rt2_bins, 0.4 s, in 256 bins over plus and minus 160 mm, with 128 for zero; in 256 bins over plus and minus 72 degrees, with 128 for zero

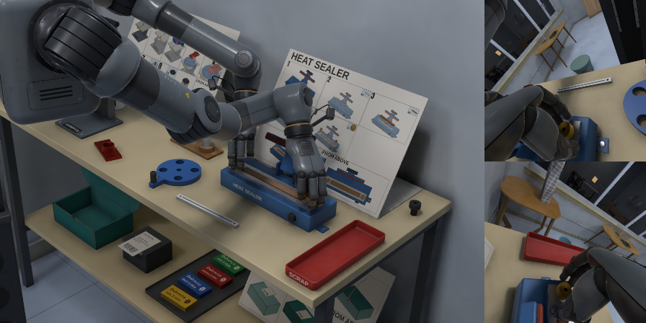R 593 -116 72, 1 0 -100, -19 -98 0, 36, tips 16 20 124, 26 73 124, 6 73 125, -13 40 67. L 507 101 73, 1 -1 -100, 47 88 0, 36, tips 17 -20 124, 26 -72 124, 6 -73 124, -13 -40 66. Base. Camera -170 -1378 1001, 37 79 -50, 91 -41 2

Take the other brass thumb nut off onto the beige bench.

0 128 128 129 128 128 122 158 128 128 128 128 128 128 128 128 128 128 128 128 128 128 128 128 128 121 159 128 128 128 128 128 128 128 128 128 128 128 128 128 128 128
